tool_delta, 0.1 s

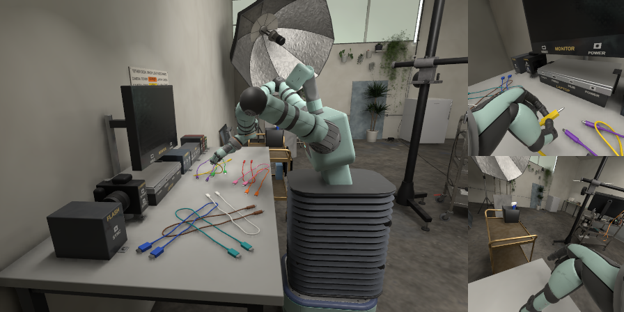R 97 278 1588, -24 87 44, 88 0 47, 61, tips 13 -11 103, 13 89 104, 5 36 63. L -97 334 1061, -50 81 31, 52 -1 85, 0, tips 15 -29 90, 16 -46 92, 5 -37 53. Base. Camera 423, -1 27 96, 100 2 0

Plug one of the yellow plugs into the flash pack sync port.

R500500500t500500500i500500500m500500500 L493464494511500486500t503478485i505521483m500500500 B500500500
